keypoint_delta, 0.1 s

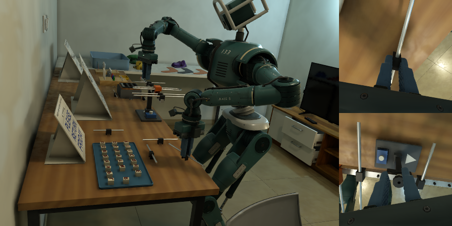R -88 289 1507, 0 100 1, -62 0 78, 23. L 112 463 1016, -2 100 0, 80 1 60, 13. Base. Camera 509, 3 30 95, 99 -11 0

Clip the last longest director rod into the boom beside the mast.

R465504524500500499500500499 L490467533487500496509500509 B500500500
